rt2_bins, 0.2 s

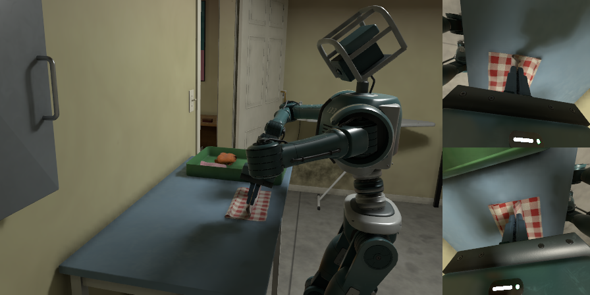R 367 -132 65, 22 1 -98, -98 -2 -22, 3. L 364 127 67, 23 0 -97, 97 2 23, 2. Base. Camera 188 1324 561, 22 -94 -25, -97 -23 2

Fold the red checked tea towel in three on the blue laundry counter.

0 124 128 115 129 125 128 243 125 128 115 129 125 128 252 128 128 128
